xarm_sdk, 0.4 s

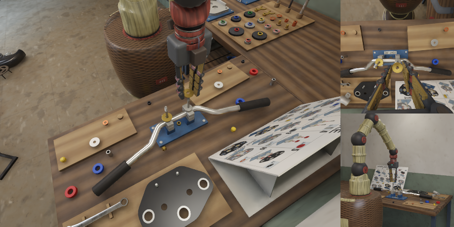R 491 -17 1024, -1 0 -100, -6 100 0, 32. Camera 807 -197 1422, -54 20 -82, 43 90 -7
arm.set_servo_cartesian([491.5, -16.9, 1024.1, -179.8, -0.3, -176.8])
arm.set_gripper_position(204)

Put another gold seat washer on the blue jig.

arm.set_servo_cartesian([492.5, -17.0, 1013.2, -179.9, -0.3, -176.8])
arm.set_gripper_position(0)
